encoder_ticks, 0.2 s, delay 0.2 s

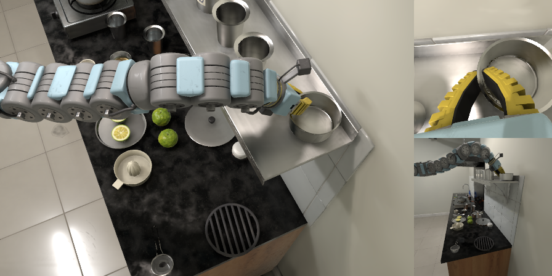R joints 13 32 11 5 22 -26 -42, 921 -327 589, 70 0 -71, 13 -98 13, 2. Torso joints 454. Base. Camera 519 -702 1376, 19 43 -88, 91 -42 0
2193,2417,2172,2106,2295,1747,1566,2,454,0,0,2048

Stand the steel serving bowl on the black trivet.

2191,2419,2175,2110,2293,1739,1570,0,454,0,0,2048
